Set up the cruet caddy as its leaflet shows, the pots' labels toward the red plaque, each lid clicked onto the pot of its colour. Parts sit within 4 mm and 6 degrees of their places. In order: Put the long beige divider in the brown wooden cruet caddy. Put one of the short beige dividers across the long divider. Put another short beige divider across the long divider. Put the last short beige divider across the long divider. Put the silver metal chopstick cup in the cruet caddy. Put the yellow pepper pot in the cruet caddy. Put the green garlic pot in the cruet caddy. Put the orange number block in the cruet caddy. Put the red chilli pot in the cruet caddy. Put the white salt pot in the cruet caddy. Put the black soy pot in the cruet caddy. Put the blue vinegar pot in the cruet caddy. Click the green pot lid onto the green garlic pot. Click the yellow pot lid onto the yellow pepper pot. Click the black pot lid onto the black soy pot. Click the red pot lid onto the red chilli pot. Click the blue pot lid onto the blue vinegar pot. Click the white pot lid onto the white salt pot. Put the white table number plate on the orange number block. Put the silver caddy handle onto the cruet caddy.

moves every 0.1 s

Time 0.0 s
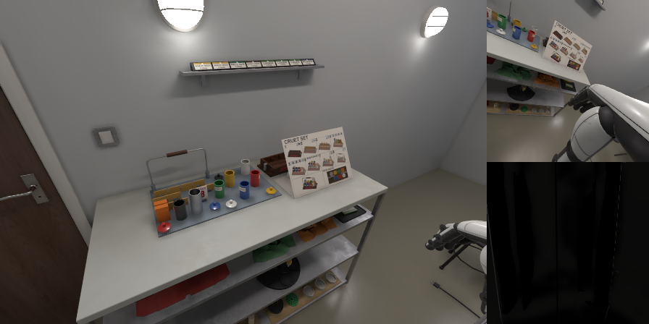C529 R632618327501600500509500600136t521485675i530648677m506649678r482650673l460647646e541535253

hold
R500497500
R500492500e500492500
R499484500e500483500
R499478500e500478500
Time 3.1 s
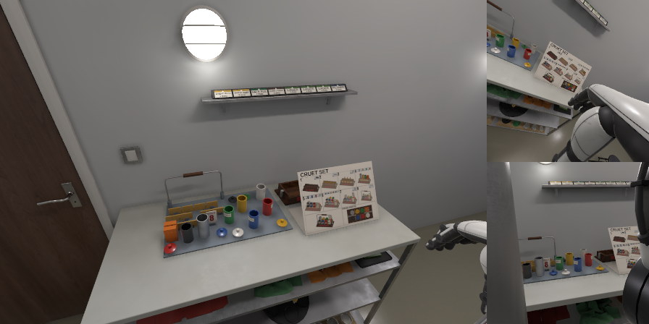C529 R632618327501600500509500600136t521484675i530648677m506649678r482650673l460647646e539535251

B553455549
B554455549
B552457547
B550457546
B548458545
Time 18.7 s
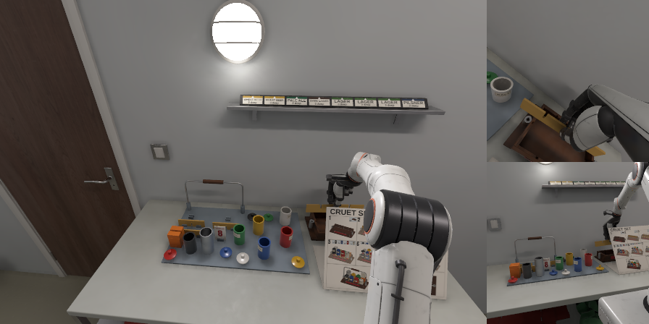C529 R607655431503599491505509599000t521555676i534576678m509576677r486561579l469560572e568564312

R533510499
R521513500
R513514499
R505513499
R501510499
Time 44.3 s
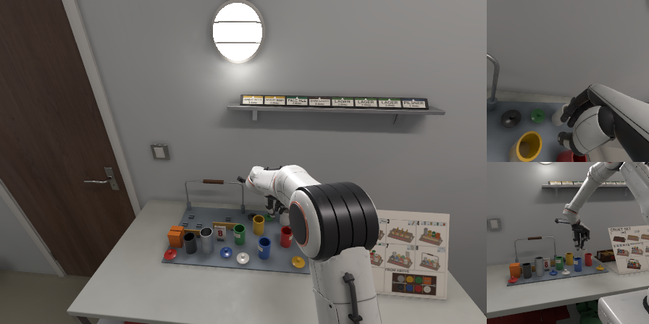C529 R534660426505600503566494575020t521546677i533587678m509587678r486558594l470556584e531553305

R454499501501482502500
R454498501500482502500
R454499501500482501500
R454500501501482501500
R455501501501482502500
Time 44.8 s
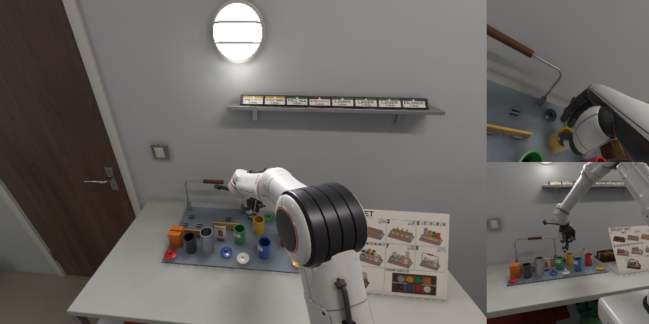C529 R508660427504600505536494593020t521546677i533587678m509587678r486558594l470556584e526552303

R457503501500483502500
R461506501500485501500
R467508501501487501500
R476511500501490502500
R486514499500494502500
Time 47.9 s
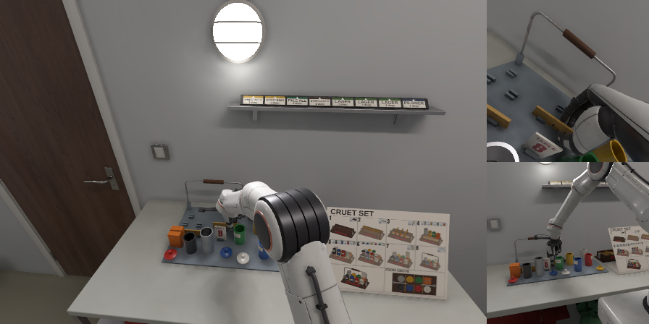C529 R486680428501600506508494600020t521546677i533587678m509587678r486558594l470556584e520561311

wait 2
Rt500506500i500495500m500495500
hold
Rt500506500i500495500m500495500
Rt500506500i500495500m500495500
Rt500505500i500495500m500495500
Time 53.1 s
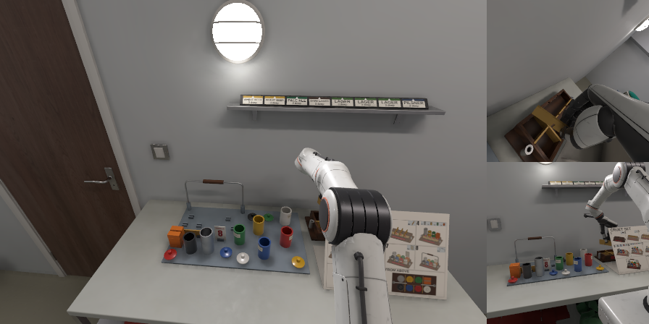C529 R599654426506600494598495518000t521557676i533578678m509578678r486560580l469560572e549565318

R549504493499516498500
R540506494499514499500
R532509495499511499500
R521512497499507499500
R513514498500504499500
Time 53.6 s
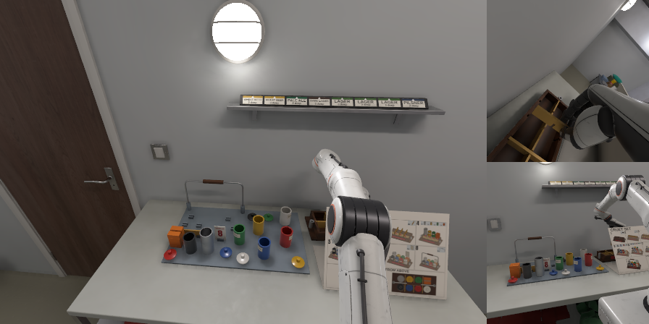C529 R617659424505599491600495497000t521557676i533578678m509578678r486560580l469560572e558576326

R505513499
R501510498
R499506499
R500504499
R500502499
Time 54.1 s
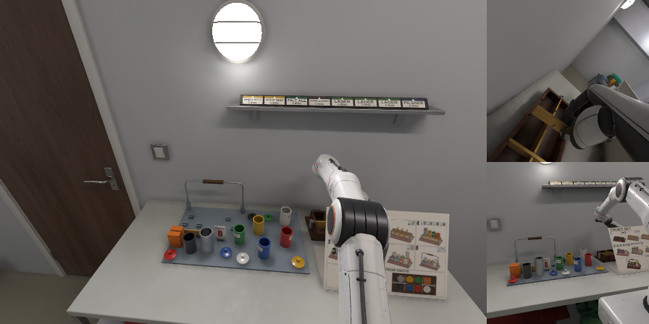C529 R618664424505599491600494497000t521557676i533578678m509578678r486560580l469560572e558578327

R500501499
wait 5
R499499498
hold
R499499499
hold
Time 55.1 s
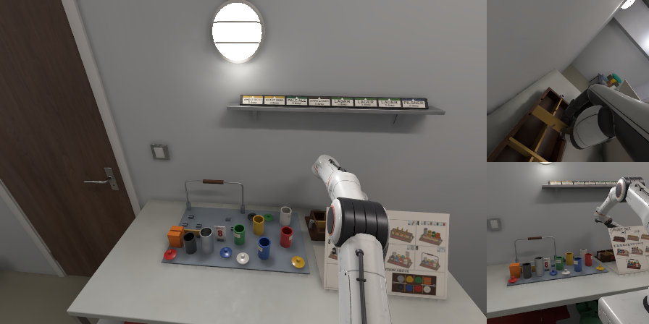C529 R617664424505599491600494497000t521557676i533578678m509578678r486560580l469560572e558578327

hold
R501502499
R501504500
R501504500
R500502499
R500501498
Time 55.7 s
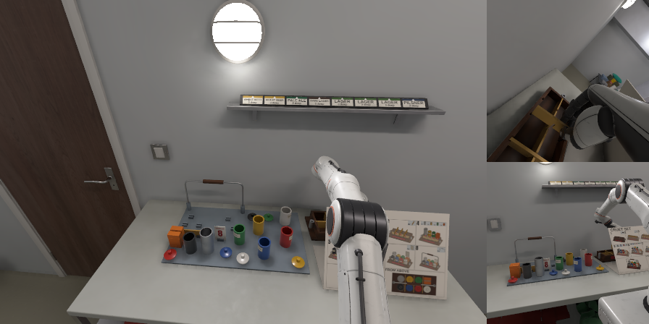C529 R618666424505599491600494497000t521557676i533578678m509578678r486560580l469560572e558579327

hold
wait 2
R499500499
R499501499
R499503498
R500505499
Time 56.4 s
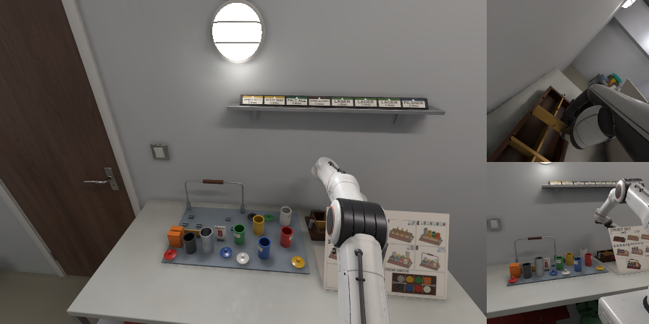C529 R617667424505599491600494497000t521557676i533578678m509578678r486560580l469560572e558579327

R500504501
R500503502
R500504500501500500500
R500506498502500500500
R500508497504500500500
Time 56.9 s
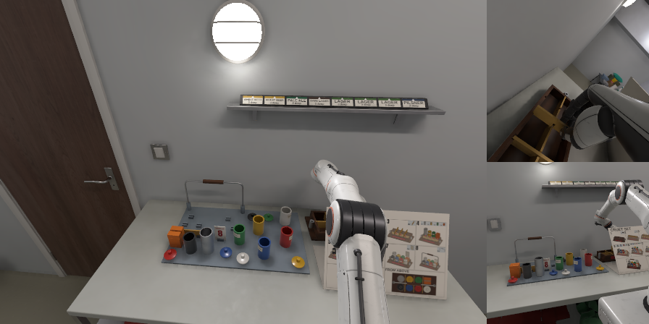C529 R618670424505600493600494497000t521557676i533578678m509578678r486560580l469560572e559580328

R500509496506500500500
R499510496
R499512497502501500500
R500512498
R500511499
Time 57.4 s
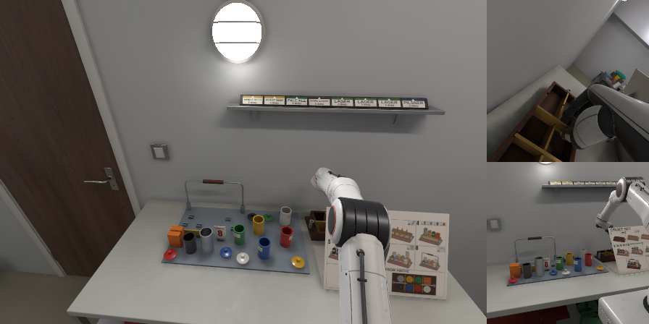C529 R617677423505600498600495495000t521557676i533578678m509578678r486560580l469560572e559578326

R500507499
R499504499
hold
R500500499
hold
hold
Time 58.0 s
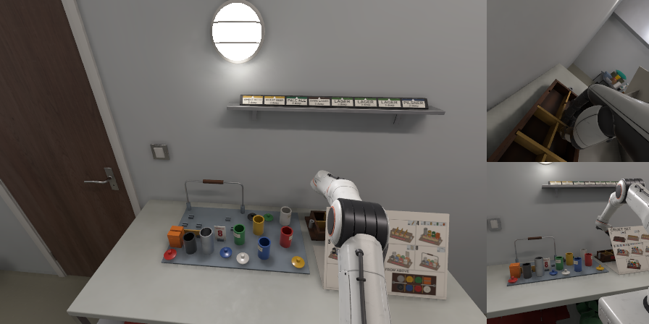C529 R618679424505600498600495496000t521556677i533578678m509578678r486560580l469560572e559579327

Rt502514496i498492497m499493497
Rt500505499i499497499m500497499
Rt500499500i500501500m500501500
Ri500501500m500501500
Rt500498500i500502500m500502500
Rt500498500i500502500m500502500
Rt500494500i500506500m500506500r500499502l500499502
Rt501492500i500507500m500507500r500498506
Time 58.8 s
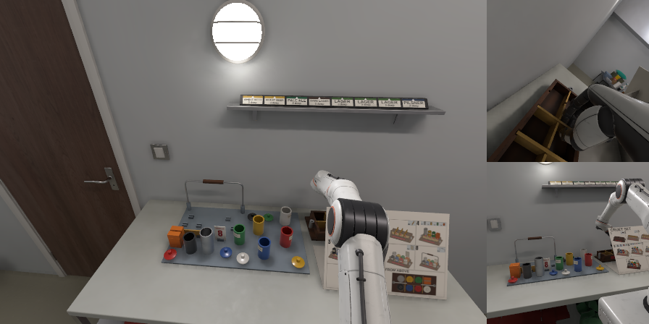C529 R618680424505600498600495495008t521553677i533582678m509582678r486560580l469559572e559579327

Rm500505500r500498505l501497507
Rr500498510l501498504
Rl501498507
Rr500499506l501499506
Rr500500503l501499506
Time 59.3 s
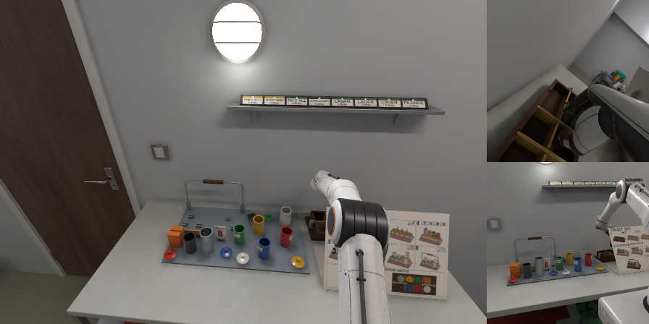C529 R618680424505600498600495496019t522546677i533587678m509587678r486557592l470556582e559579327

Rl500500503
R499497499l500500501
R499489499
R499481499500499500500
R495476499500498500500
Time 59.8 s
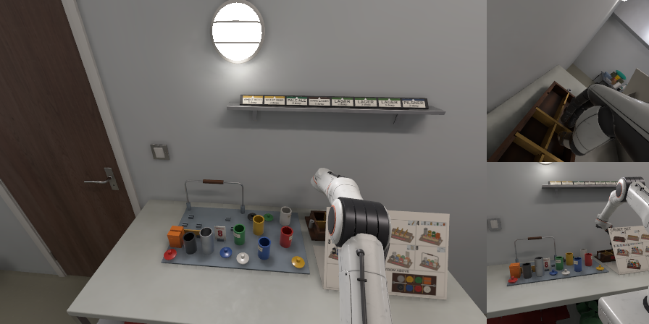C529 R617675424505600499600495496020t522546677i533587678m509587678r486557594l469555584e559577326

R488476499500497500500
R478477498500495500500
R468480497500492500500
R457484498500489500500
R450489497500487500500
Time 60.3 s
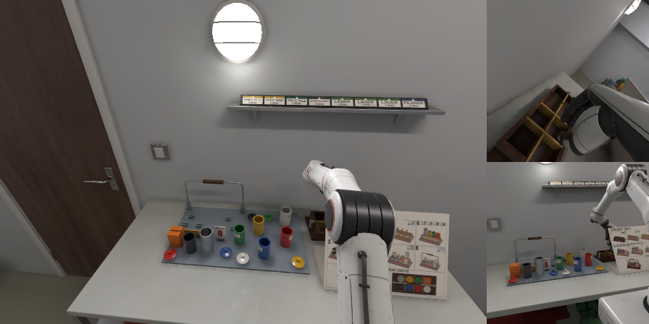C529 R603664423506600500599494509020t522546677i533587678m509587678r486557594l469555584e552567319

R447493497500486500500
R447495497500487500500
R447496497500487501500
R447496497500486501500
R447496496500486501500
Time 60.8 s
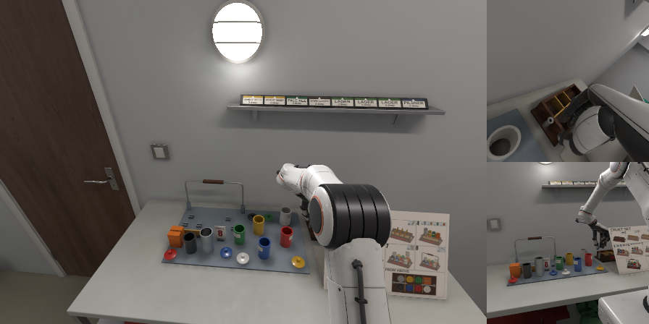C529 R574662422507600502594493534020t522546677i533587678m509587678r486557594l470555584e541557311

R446496497500486501500
R447496497500486501500
R447496497499486501500
R447496497500486501500
R448496497500487502500
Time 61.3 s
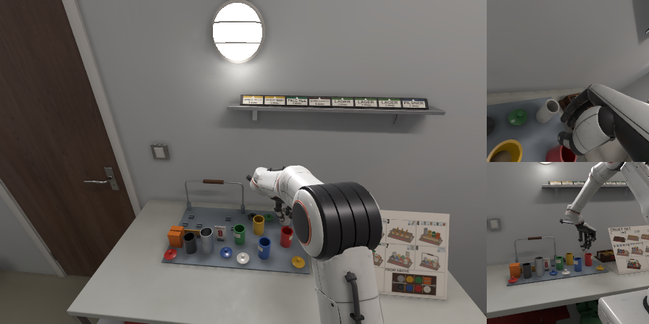C529 R544660421507600503581493558020t522546677i533587678m509587678r486557594l470555584e532553304

R447496497500486502500
R447496497500486501500
R448496498500486501500
R448496498500486501500
R448496497500486502500
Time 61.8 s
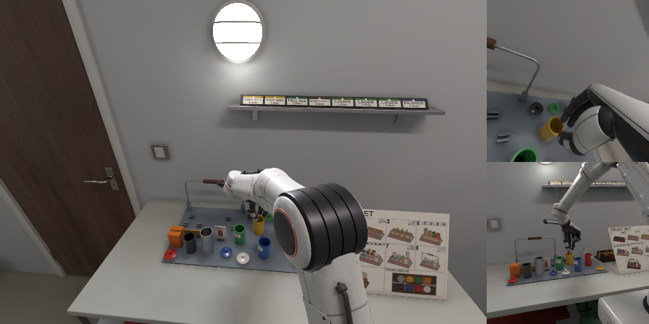C529 R514659420506600504563493577020t522546677i533587678m509587678r486557594l470555584e525551301

R447496497500486502500
R447495498500486501500
R449496498500486501500
R448497497500486502500
R448497497500486502500
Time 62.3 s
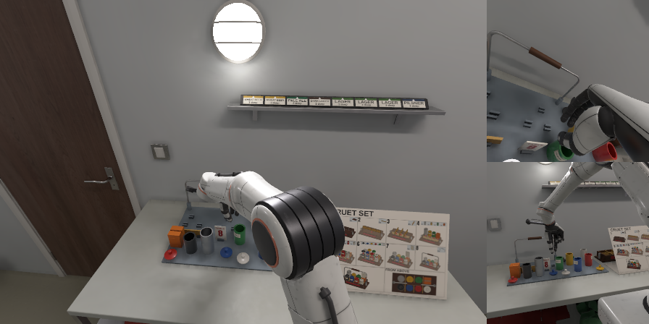C529 R485657419504600505540494591020t522546677i533587678m509587678r486557594l470555584e517553299

R448497498500486501500
R449498498500486501500
R449502498500487502500
R454506498501488502500
R463512498501490502500
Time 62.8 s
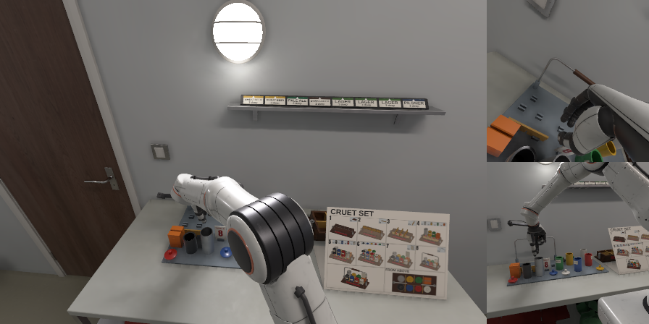C529 R456658418502600506516494598020t522546677i533587678m509587678r486557594l470555584e509558301

R474516498501492501500
R484519499500495501500
R493521499
R498516500
R501511499
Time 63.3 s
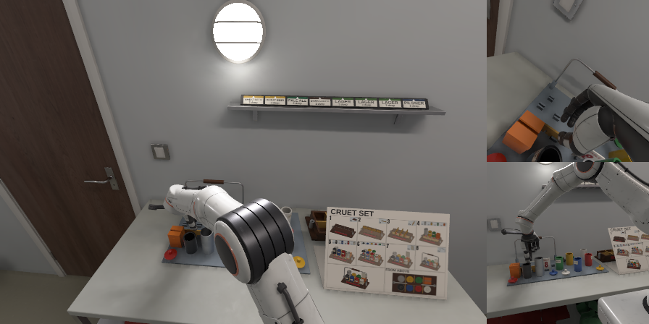C529 R447668417501600505508495599020t522546677i533587678m509587678r486557594l470555584e504563304

R502506499501500501500
R502505499
hold
R501501499
hold
